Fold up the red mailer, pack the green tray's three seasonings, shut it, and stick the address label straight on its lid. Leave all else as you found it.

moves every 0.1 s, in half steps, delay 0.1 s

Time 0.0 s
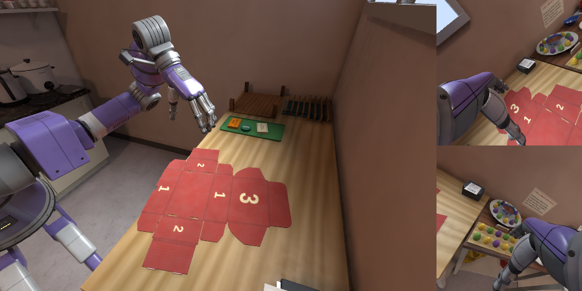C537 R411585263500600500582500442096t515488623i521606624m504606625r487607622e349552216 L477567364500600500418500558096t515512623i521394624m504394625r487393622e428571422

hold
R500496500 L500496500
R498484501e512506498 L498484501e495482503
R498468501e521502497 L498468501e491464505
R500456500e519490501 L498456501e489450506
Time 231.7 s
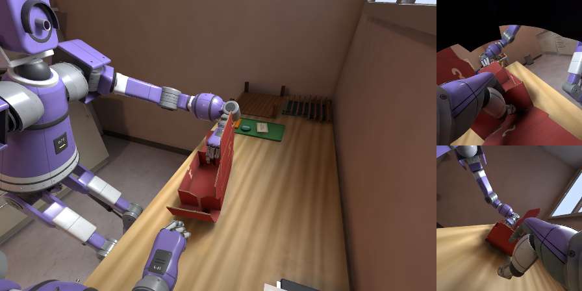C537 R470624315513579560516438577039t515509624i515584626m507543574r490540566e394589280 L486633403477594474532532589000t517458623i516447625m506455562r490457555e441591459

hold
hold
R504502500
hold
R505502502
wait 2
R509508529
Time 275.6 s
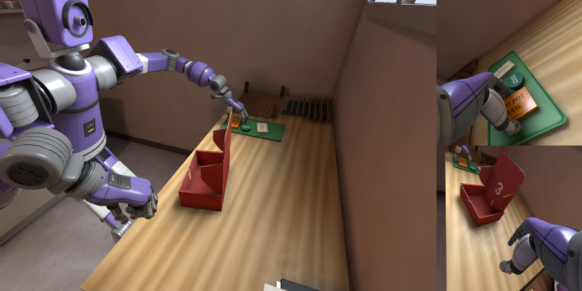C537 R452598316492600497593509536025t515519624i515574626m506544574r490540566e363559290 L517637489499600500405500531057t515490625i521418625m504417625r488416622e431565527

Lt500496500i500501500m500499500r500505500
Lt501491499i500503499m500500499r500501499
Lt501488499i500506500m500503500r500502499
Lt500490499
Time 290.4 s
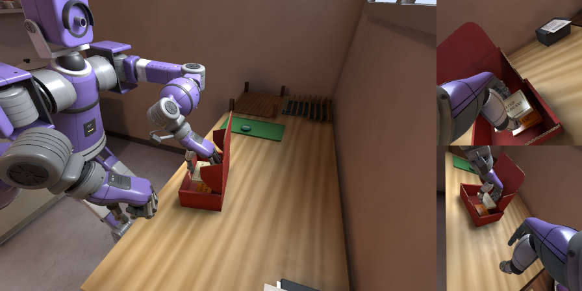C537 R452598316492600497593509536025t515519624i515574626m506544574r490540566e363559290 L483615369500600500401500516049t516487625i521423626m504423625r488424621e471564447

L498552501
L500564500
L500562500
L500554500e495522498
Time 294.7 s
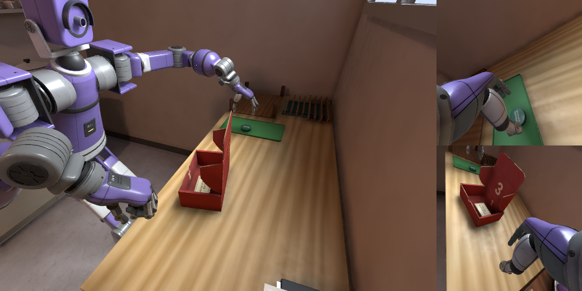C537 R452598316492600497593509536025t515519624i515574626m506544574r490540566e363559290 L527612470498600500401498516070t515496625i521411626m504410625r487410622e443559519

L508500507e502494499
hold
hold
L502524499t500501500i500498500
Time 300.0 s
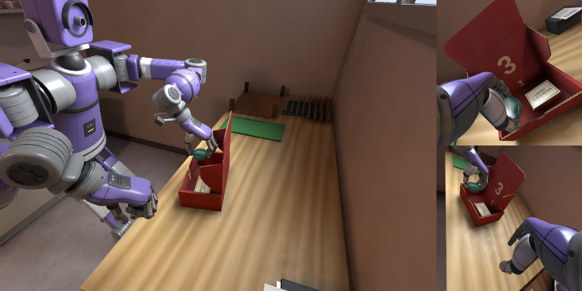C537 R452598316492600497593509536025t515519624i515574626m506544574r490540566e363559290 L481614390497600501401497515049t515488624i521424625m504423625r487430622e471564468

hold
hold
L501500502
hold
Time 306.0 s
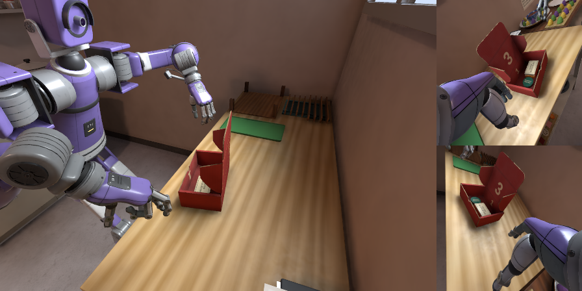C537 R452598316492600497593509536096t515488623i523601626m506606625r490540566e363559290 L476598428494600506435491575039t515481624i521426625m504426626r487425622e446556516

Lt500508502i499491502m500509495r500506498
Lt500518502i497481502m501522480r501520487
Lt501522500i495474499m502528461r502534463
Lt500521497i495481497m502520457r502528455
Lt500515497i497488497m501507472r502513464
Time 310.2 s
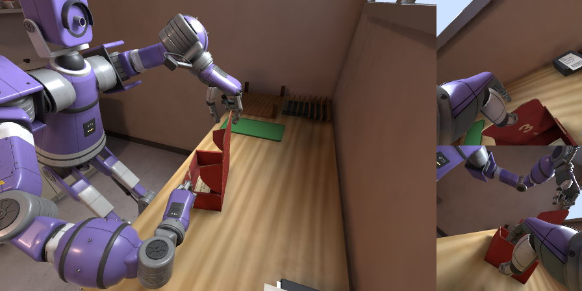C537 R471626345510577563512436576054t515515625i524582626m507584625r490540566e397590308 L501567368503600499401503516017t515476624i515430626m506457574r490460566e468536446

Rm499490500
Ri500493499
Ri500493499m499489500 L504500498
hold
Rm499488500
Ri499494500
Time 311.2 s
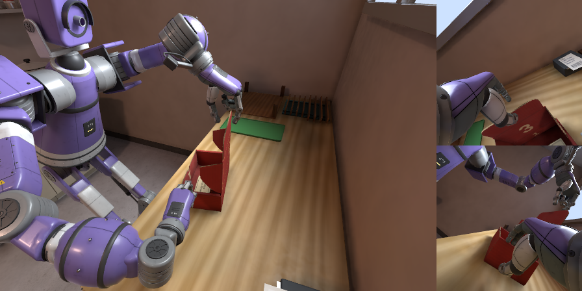C537 R471625346510577563511436576051t515514625i524579625m506582626r490540566e397590308 L502567368503600499401503516017t515476624i515430626m506457574r490460566e468536446

L502548499
Rm499486498 L500546500
Ri500495500 L500532500499500498500
Rm500485498 L502516499
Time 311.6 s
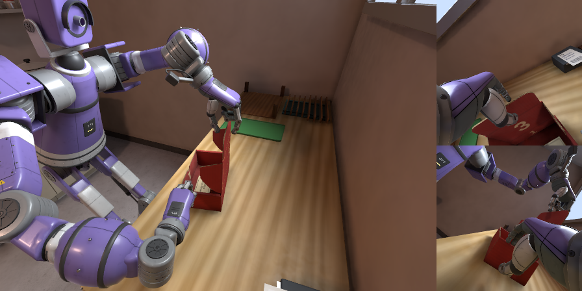C537 R471625346510577563511436576051t515514625i523579625m506582626r490540566e397590308 L501576368503600499401503516017t515476624i515430626m506457574r490460566e469540447

hold
hold
Rm499485497 Lt500495500i500506499
Rm499484497
Li500506500
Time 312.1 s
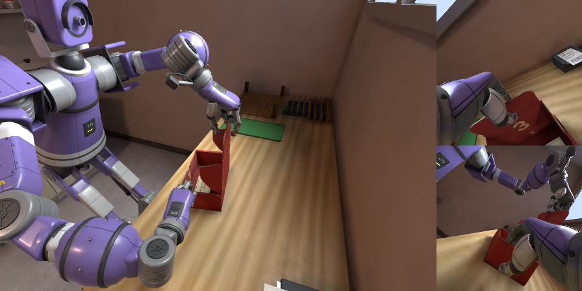C537 R471625346510577563511436576051t515514625i524579625m507581626r490540566e397590308 L501577368504600499401504516014t515474624i515433625m506457574r490460566e470541448

Ri499496500m499484497 Lt500496500i500504500
Li500504500
Rm499483497 Lt499497500i500505500
Lt499496500i500504500
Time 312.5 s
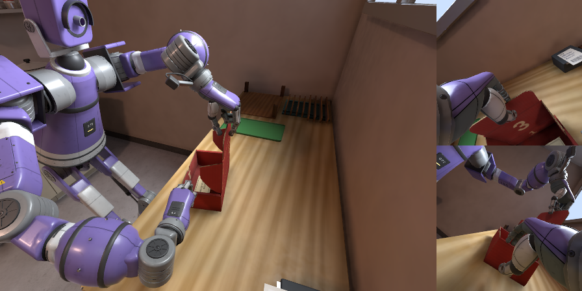C537 R471625346510577563511436576051t515514625i523579625m506581626r490540566e397590308 L501577368504600499401504516006t515469624i516439625m506457574r490460566e470541447

Lt500496500i501505500
Ri500497500m500482496 Lt500496500i500505500
Lt500496500i500505500
Lt500496500i500505500
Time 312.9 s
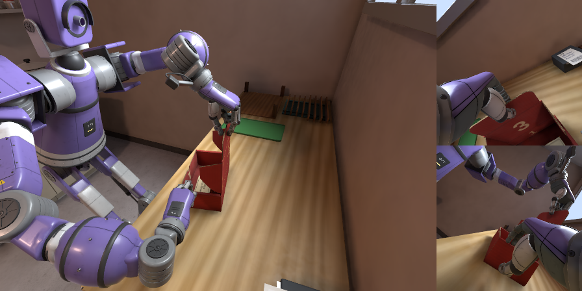C537 R471625346510577563511436576051t515514625i524578626m506581626r490540566e397590308 L501577368504600499401504516000t515465624i516444626m506457574r490460566e470541447

Rm499482496 Lt500496500
Lt500496500i500503499
Ri500498500 Lt501497499i501505498
Rm499481496 Lt501492497i502510496m500500498r500500498
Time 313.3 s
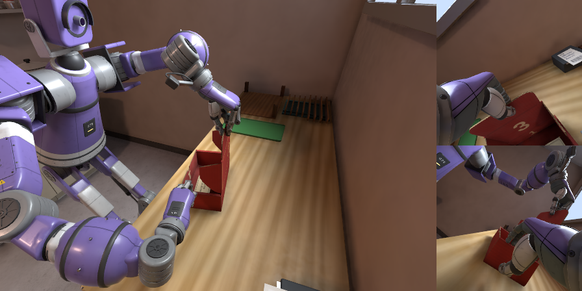C537 R471625346510577563511436576050t515514625i524578626m506581625r490540566e397590308 L501577368504600499401504516000t515462625i516447626m506457574r490460566e470541447

Lt502487495i503515494m500500497r500500497
Lt501486495m500500497
Lm500500497r500500497e501508497
Ri500499500 Lm500500497r500500497e505540493
Lt501487495m500500497e506564485
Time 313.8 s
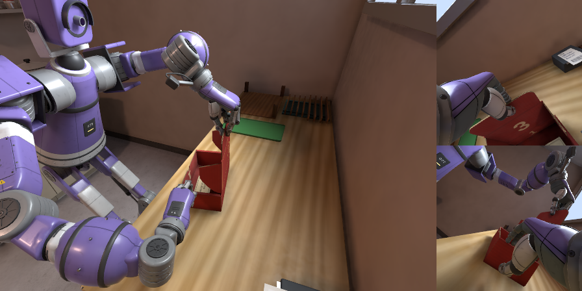C537 R471625346510577563511436576050t515514625i524578625m506580625r490540566e397590308 L501577368504600499401504516000t516461624i518448625m506456571r490460563e470542447

Lm500500497r500500497e502570478
Rm500480495 Le497566474
Li501514494m500500497r500499497e494562472
Le490560469
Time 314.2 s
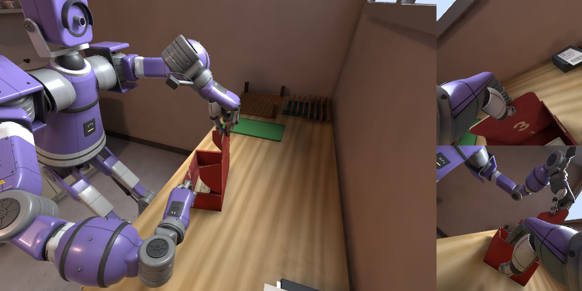C537 R471625346510577563511436576050t515514625i524578625m506580625r490540566e397590308 L501577368504600499401504516000t516461624i518448626m506456567r490460559e470556443

Ri500500499 Lm500500497r500499498e485560465
Ri500501500 Le482556462
Le479550461
Rm499480496 Lt501487495m500499499r500499499e475548459
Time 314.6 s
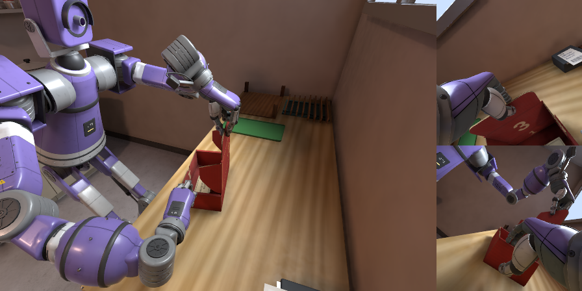C537 R471625346510577563511436576050t515514625i524578625m507580625r490540566e397590308 L501577368503600499401504516000t516461624i519448626m506456564r490459557e467569436

L497502499500500496500e479538470
L490502499500500487500e494522501
L480504502498500476500e504516523
L472506504495500466500e503526530
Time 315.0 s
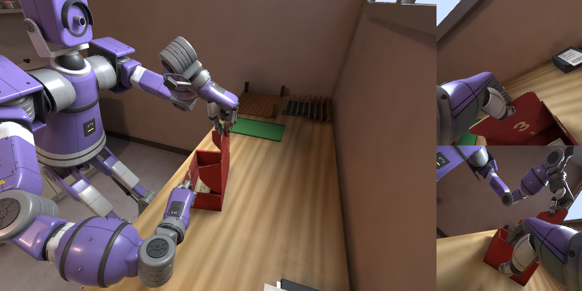C537 R471625346510577563511436576050t515514625i524579625m507580625r490540566e397590308 L500577368508600498402508516000t516461624i519448626m506455563r490458556e464577432

Rm499480496 L463510504495500457500e499536532
L459518504493500449500e497540536
L461526503491500446500
L465534503492502443500
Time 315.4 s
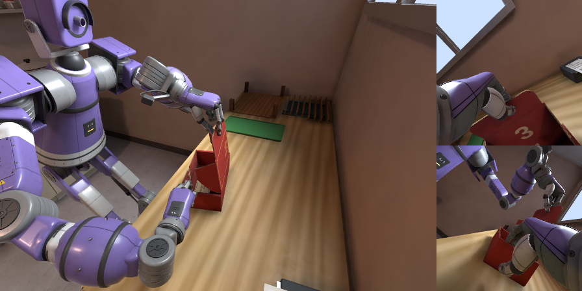C537 R471625346510577563511436576050t515514625i524579625m506580625r490540566e397590308 L494578370539592494409539514000t516460623i519448626m506455563r490458556e464584439

Rm499480496 L471542502494500444500t502490497i500516494r499499500
L479552500493500445500
L487558500493500445500t502494498e471560534
L494556501494500447500e469560531
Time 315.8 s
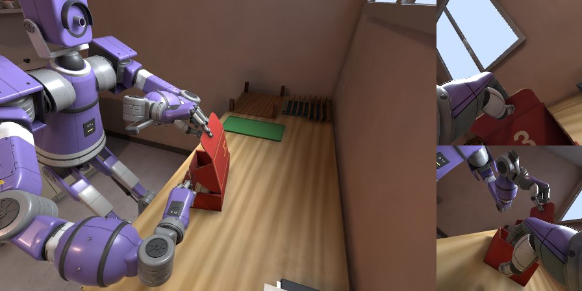C537 R471625346511577563511436576050t515514625i524579625m506580625r490540566e397590308 L487582370574566487435575510000t516457622i516445627m506455563r489457556e462592446

L498556501495500448500e478542526
L506552499495500453500e477536521
L508546498495500457500e470540516
L508536498498500467500e474532510
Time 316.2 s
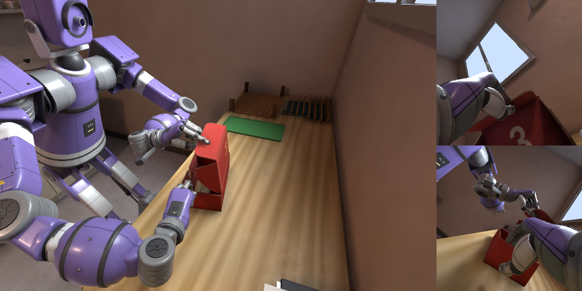C537 R471625346511577563511436576050t515514625i524579625m506580625r490540566e397590308 L486590370594531484469595504000t516459623i516445626m506455563r489457556e456602451

L508528498499500478500t501495498i502510497
Lt500499500i500501500
L508512498t500501500i500499500
Rm500479496 Li500499500
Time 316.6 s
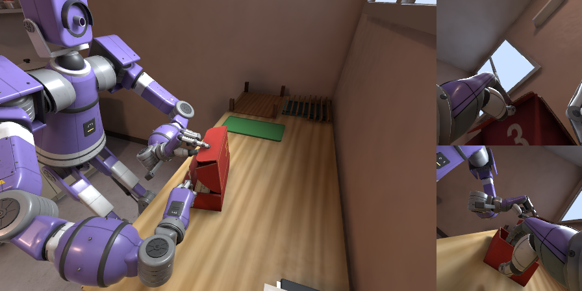C537 R471625346510577563511436576050t515514625i524579625m506580625r490540566e397590308 L486593370598513483487599502000t516460623i516444627m506455563r489457556e453606453

Lt500502500i500500499
Lt500503500i500501499
Lt499507500i499496498m500501503r500501503
Li500498497m500503504r500501505
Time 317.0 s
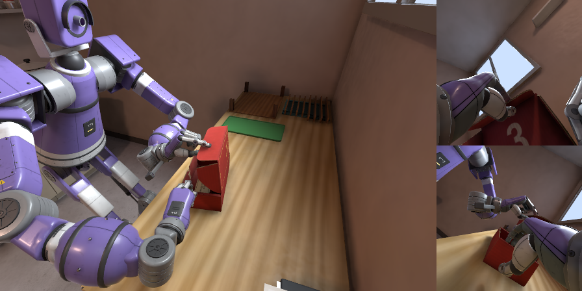C537 R471625346511577563511436576050t515514625i524579625m507580625r490540566e397590308 L486594370598513483487599502000t516462623i515438627m506455563r489457556e453607453

Lt499504501i500501497m500501507r500501505
Rm499479495 L506504499500498500500m500500504r501501505
Ri499500501 Li501506498m500500503r501501504
Li501507498m500500502r501502504
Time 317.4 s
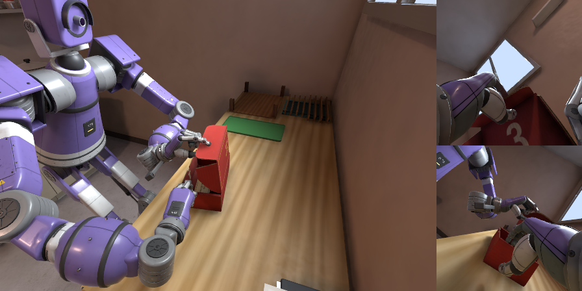C537 R471625346511577563511436576050t515514625i524579625m507580625r490540566e397590308 L486594370598513484487599502007t515468624i515433625m507457569r490458562e452607453

Li501508499m500500502r500501503
Rm499479495 Lm500500503
Li501509499m499499504
Ri500499499 Li501509499m499499504
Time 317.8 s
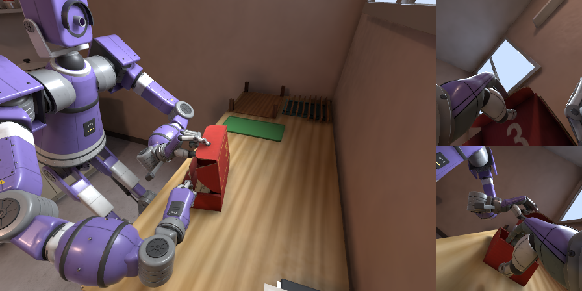C537 R471625346511577563511436576051t515514625i523580626m506580625r490540566e397590308 L486594370598513484487599502006t515468624i515434625m507458571r490460566e452607452

Ri501499499 Li501509499m499499504
Li501510498m500498504
hold
hold
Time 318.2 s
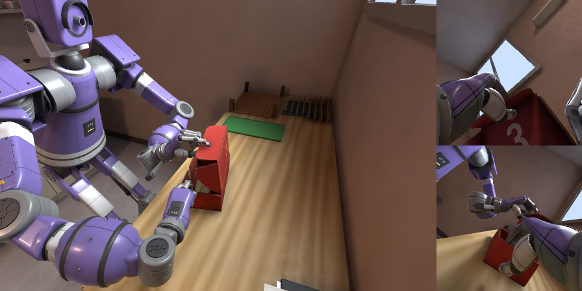C537 R471625346511577563511436576050t515514625i524580625m506579625r490540566e397590308 L486594370598513484487599502006t515468624i515436626m506457575r490460566e452607452

L481500503t500505500i500505498
L455490506503500505500t500511500i500498498e477526504
L462458502505500518500t500514500i499491499m500500501
L482424496507502533500t500510500i499488499m500500499
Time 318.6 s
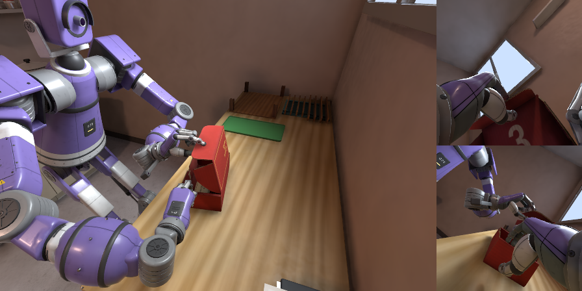C537 R471625346510577563511436576050t515514625i524579625m506579625r490540566e397590308 L481592371598514484486599502010t515472625i515438625m506455577r490460566e450609453

Rm499480495 L509418495509508545500i500489500
L526430497513512552500m500501498e527466478
L534444500515516556500i500498501e530460479
L537454500517518557500e532454480
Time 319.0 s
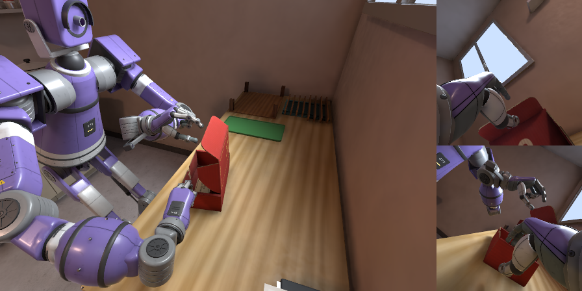C537 R471625346510577563511436576050t515514625i524579625m506579625r490540566e397590308 L481578371587545481456589510027t515482624i515424624m506456576r490460566e453606449

L538470502518520554500e534450488
L541480505520520553500e531450490
Rm499480496 L544490506523520554500e529448495
L546494505523522554500e529444498
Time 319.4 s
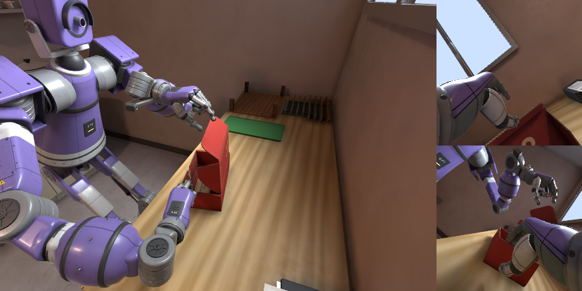C537 R471625346510577563511436576050t515514625i524579625m506579625r490540566e397590308 L488571372559578479428563529027t515482624i515424625m506456575r490460566e460595446

L544496506523522551500e531434506
L540498506521520548500e526440502
L527500504512512530500e514464497
Ri499499500 L508502498503504510500
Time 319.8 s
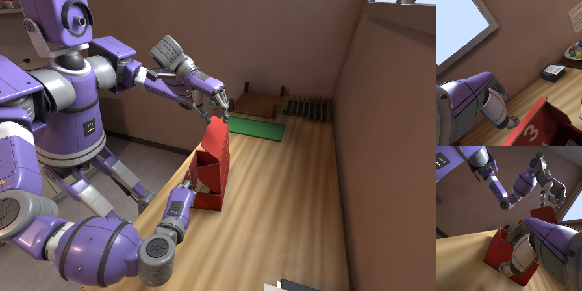C537 R471625346510577563511436576050t515514625i524579625m506579625r490540566e397590308 L496570374522597488416525549027t515482624i515424625m506456575r490460566e466582446

hold
hold
Ri500499500 L504504498
Rm500480496
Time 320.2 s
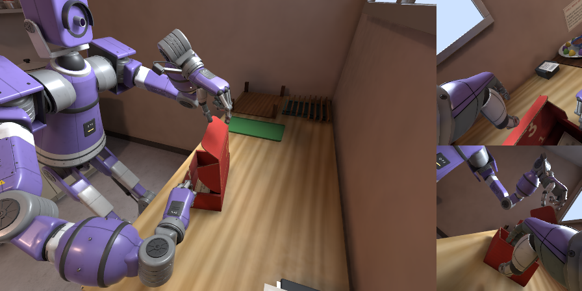C537 R471625346510577563511436576050t515514625i523579625m506579625r490540566e397590308 L496570374518598489416521551027t515482624i515424625m506456575r490460566e467581445

L504504498
L505506497
hold
hold
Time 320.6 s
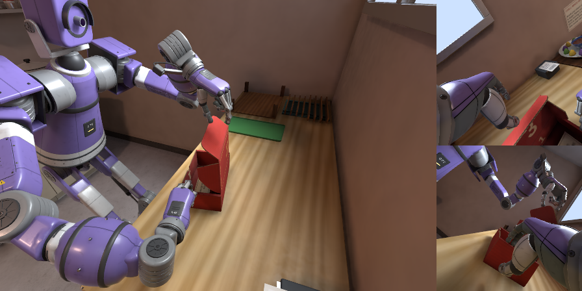C537 R471625346510577563511436576050t515514625i523579625m506580625r490540566e397590308 L496571374518598489416521551027t515482624i515424625m506456575r490460566e466581445

Ri501499500
hold
L510512497
L527530495
L525542496
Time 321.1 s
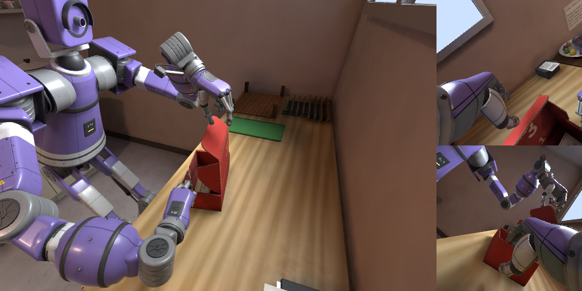C537 R471625346511577563511436576050t515514625i524579625m507580625r490540566e397590308 L498572374518598489416521551027t515482624i515424625m506456575r490460566e466582446

L502544499
L480536502
Ri499499501 L470532503
L465530503
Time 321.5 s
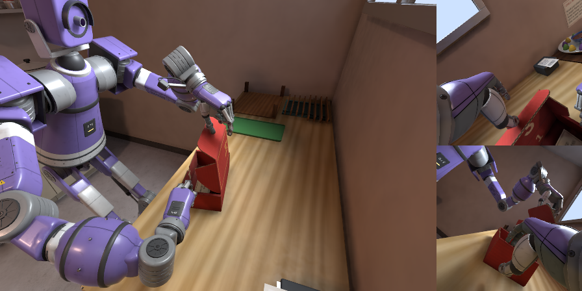C537 R471625346511577563511436576050t515514625i524579625m507580625r490540566e397590308 L497580374518598489416521551026t515482624i515424625m506456575r490460566e465587448

Ri499499500 L463532504
L463534504
L466536505
L470536503t501502500
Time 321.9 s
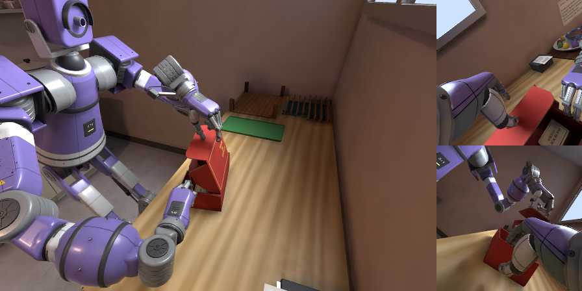C537 R471625346510577563511436576050t515514625i523579626m507580625r490540566e397590308 L488587375518598489416521551025t514481624i515424625m506456575r490460566e462593450

L474538503
L479540500513496500500t501506500i500496500
L484542495538492500500t501507500e509478466
L485542494536486494500t500505500i500498500e511472469
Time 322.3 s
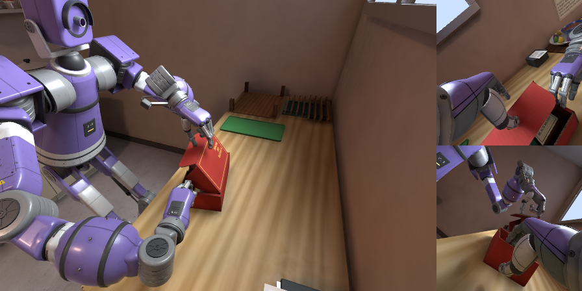C537 R471625346511577563511436576050t515514625i523579626m506579625r490540566e397590308 L482594376518598497416518551029t516484624i515422625m506456575r490460566e459597451

Ri500498499m499480495 L486538499505484484500t499503500e496504502
Ri500498499 L485538506480484472500t499496500i500502500
L486540508472486461500t500489500i501506500m500500498r500500499
L489538504471488455500t500484499i501511499m500500497r500500497
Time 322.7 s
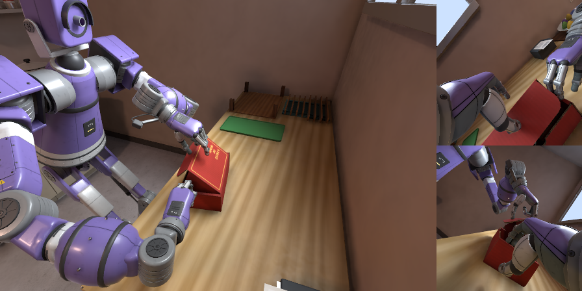C537 R471625346511577563511436576050t515514625i523579625m506579625r490540566e397590308 L479602377533594501413530540035t515490624i515422625m506456575r490460566e459597450

L490536503472490454500t501489500i501505500m500500497
Rm499481496 L491532500477490458500m500500497r500500497e479530528
Ri501500501 L492528498481488469500m500500497r500500497e475530509
L496520497486490483500t503500500i499497500m500500503r500500503e475528500
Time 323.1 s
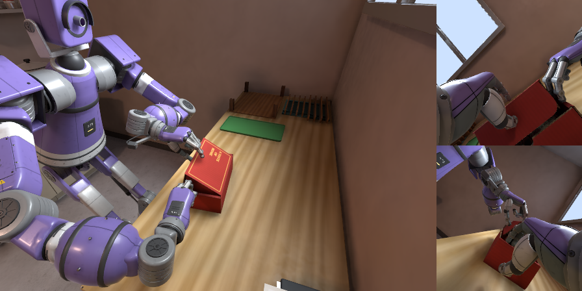C537 R471625346511577563511436576049t515514625i523578625m505579625r490540566e397590308 L477607377561579489425561525022t512480624i516429625m506456571r490460563e454606457

L501510497493494492500
Rm500482496 Lt504501501
hold
Rm501482497 Lt504500501
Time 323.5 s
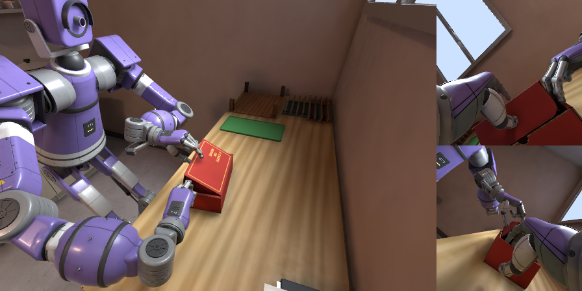C537 R471625346511577563511436576050t515514625i524579626m505579625r490540566e397590308 L476609377565575488427566520025t513481624i515426625m506456574r490460566e451609457

hold
Ri499500500 L507510496498500505500t502497500i500501500
L506520499497498515500t502492499i500506500m500500499r500500499
L506524499496498518500t502491498m500500497r500500497
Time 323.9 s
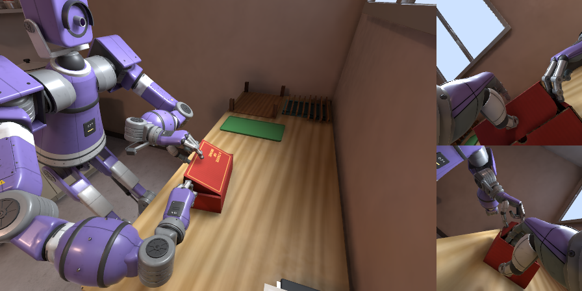C537 R471625346511577563511436576050t515514625i524579626m506579625r490540566e397590308 L476610377563577488425564519025t513481624i515426625m506456574r490460566e450609457

L505520497498498513500t502492499i500505499
R497516499 L505516497500500513500t503502501i500497500m500500502r500500501
R498504496 L505514497503500519500m500500502
R496490493i500499499 L504510498505500518500t504506501i500494501m500500502
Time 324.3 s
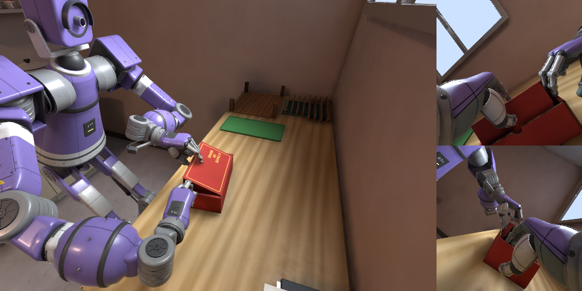C537 R471625346511577563512436576050t515514625i523579626m506578626r490540566e397590308 L475614377553584488418554518021t513479624i515428625m506457573r490460564e449611457

R495476487m500485496 L500510500502500512500i500495500m500500501r500500501
R495464473496502502500t500505500i500495500m500501500 L496512502502500512500t502507500i500493500
R489454456498506501500m500511503e482470476 L490512503504500520500t499503500
R492454436501518497500t500505500m500511503e469472469 L490512503505500527500t499503500i500495500
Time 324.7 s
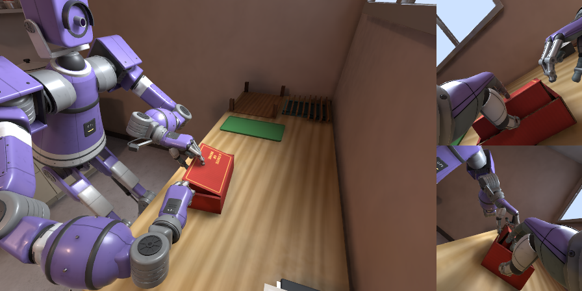C537 R470618342510579561513438578040t515517625i523576625m506567623r490540566e395587306 L474616378543590490413544520031t517485625i515420625m506457574r490460566e448612456

R502454419502534495500t500505500i500495500m500506501 L490514503506500528500
R516466416505550493500t500503500i500499500m500498500 L492514502506500528500e500498488
R528484430506558490500t501507499i500497500m500493499r500500499e435520485 L494514501506500524500i499502501
R539496438508564489500t500502500m500495500r500500501e435536497 L496514500504500520500
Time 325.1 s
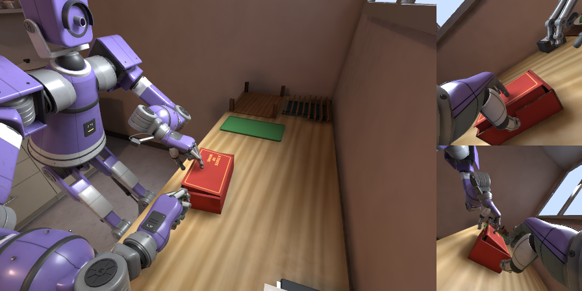C537 R472610325531576557532436569036t515522625i523572625m506573625r490540566e385583299 L471618378524597494405525521036t516486625i515414625m506457574r490460566e448612453

R541500441508566489500t500506499i500497500m500499500r500501500e439536501 L496516502502500517500i500505500
R541498441507570487500t500499500i500499500r500500501e439530501 L498514501503500514500t499500500i500506500
R542498443507570487500t500499500e449532507 L500514500i501506500
R543500445507568487500e466534512 L500510500502500504500i501505500
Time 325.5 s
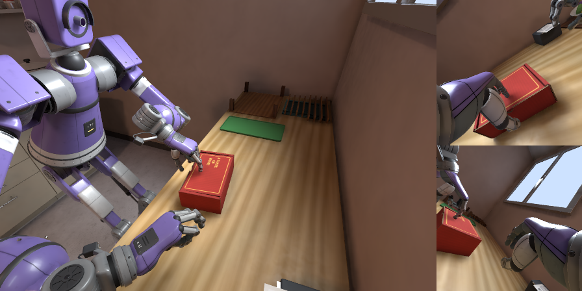C537 R482609311561570537555429544030t515526624i523570625m506570625r490541566e372589299 L470621378513599497403514522035t515487625i514417626m506457574r490460566e447612452

R547500445507568487500 Li501506500
R547500445507570487500 L500512500502500504500i501507500
R547498445507570487500
R549506448505564488500 Li502508500
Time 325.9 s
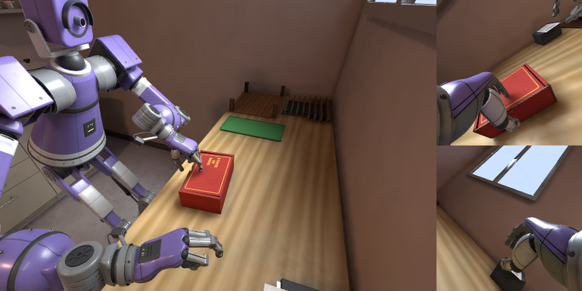C537 R492608298578563505562422509031t515524624i523570625m506570625r490540566e367595301 L471621378513599497403514521035t515487625i514417625m506457574r490460566e447612452

R556516451505560488500e553520521
R552528462502546492500
R543540479501524497500 Li502509500
R527532492499508498500
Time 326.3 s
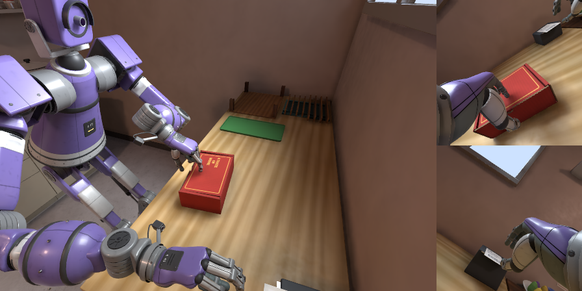C537 R503612287578558477555418484031t515524624i523570625m506570625r490540566e376598305 L471621378514599497403514521035t515487625i514417625m506457574r490460566e447612452

R513520500 Li502510499
R504506503500500500500
hold
Li502510500
R507504496 L498500501i502511500
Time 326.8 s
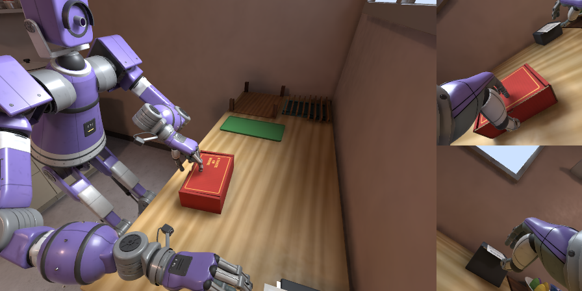C537 R505615286578557475555418483031t515524624i523570625m506570625r490540566e381603309 L471621378514599497403514521034t515487625i515418625m506457574r490460566e447612452

R517512493 L498484501502502504500
R525516491 L500466496499504503500e531466494
R527514492 L504458500501508502500t500498499i499498500e576412518
R531514490 L517462514503520501500t500498500i499495501e573410547
